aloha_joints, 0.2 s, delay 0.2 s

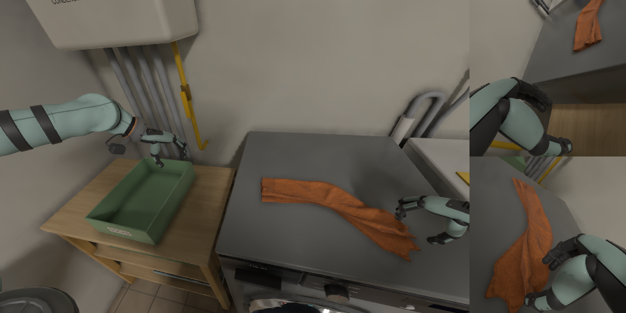R joints 102 88 -99 117 111 -32 1, 509 -215 917, 6 7 -100, 63 77 9, 46, tips 13 10 105, 18 68 106, 3 68 105. L joints 65 113 -56 112 135 -53 -8, 470 389 983, 1 0 -100, -83 56 -1, 52, tips 13 -7 104, 18 -71 105, 3 -72 105. Torso joints 178. Base. Head 24 28. Camera 188 37 1305, 69 35 -63, 39 -92 -8
[1.134, 1.975, -0.972, 1.954, 2.361, -0.918, -0.137, 0.64, 0.013, -0.007, 0.104, 0.018, -0.071, 0.105, 0.003, -0.072, 0.105, 1.788, 1.533, -1.725, 2.037, 1.943, -0.563, 0.012, 0.57, 0.013, 0.010, 0.105, 0.018, 0.068, 0.106, 0.003, 0.068, 0.105, 0.178, 0.000, 0.000, 0.000, 0.413, 0.492]

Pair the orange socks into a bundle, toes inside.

[1.134, 1.974, -0.971, 1.957, 2.357, -0.918, -0.131, 0.64, 0.013, -0.007, 0.104, 0.018, -0.071, 0.105, 0.003, -0.072, 0.105, 1.760, 1.521, -1.691, 2.002, 2.074, -0.607, -0.134, 0.57, 0.013, 0.010, 0.105, 0.018, 0.068, 0.106, 0.003, 0.068, 0.105, 0.178, 0.000, 0.000, 0.000, 0.413, 0.492]
